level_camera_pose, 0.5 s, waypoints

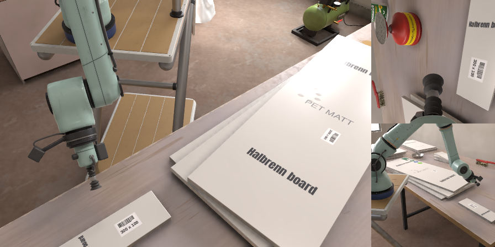R -188 581 356, 27 69 -67, -66 64 40, 40. Camera 786, 0 73 68, 100 0 0
R453645339527569433434564540040

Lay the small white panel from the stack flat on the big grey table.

R453643339529564429437569535040
